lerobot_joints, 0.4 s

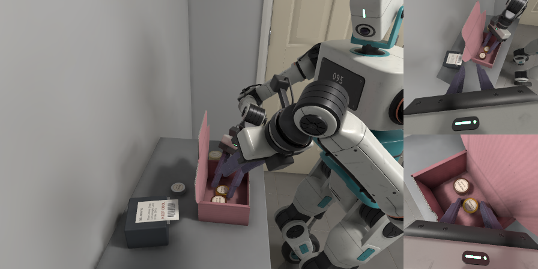R joints 51 19 -67 107 -145 84 42, 492 25 26, 44 27 -86, 52 -85 0, 59. L joints 68 49 -27 90 -85 102 -43, 525 247 285, 25 -57 -78, -96 -22 -14, 36. Torso joints 327. Base. Camera 683 709 661, -15 -84 -52, -98 19 -1
{"right_j1.pos": 51.3, "right_j2.pos": 18.5, "right_j3.pos": -66.6, "right_j4.pos": 106.8, "right_j5.pos": -144.8, "right_j6.pos": 83.9, "right_j7.pos": 41.9, "right_grip.pos": 46, "left_j1.pos": 67.5, "left_j2.pos": 49.1, "left_j3.pos": -27.4, "left_j4.pos": 90.0, "left_j5.pos": -85.1, "left_j6.pos": 101.8, "left_j7.pos": -42.9, "left_grip.pos": 28, "t1.pos": 326.9, "forward.pos": 0.0, "left.pos": 0.0, "turn_left.pos": 0.0}

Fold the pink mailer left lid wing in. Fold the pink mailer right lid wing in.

{"right_j1.pos": 51.4, "right_j2.pos": 18.5, "right_j3.pos": -66.5, "right_j4.pos": 106.9, "right_j5.pos": -144.5, "right_j6.pos": 84.0, "right_j7.pos": 41.9, "right_grip.pos": 46, "left_j1.pos": 84.2, "left_j2.pos": 35.7, "left_j3.pos": -54.8, "left_j4.pos": 67.7, "left_j5.pos": -90.6, "left_j6.pos": 104.8, "left_j7.pos": -64.7, "left_grip.pos": 28, "t1.pos": 325.0, "forward.pos": -0.1, "left.pos": 0.0, "turn_left.pos": 0.0}
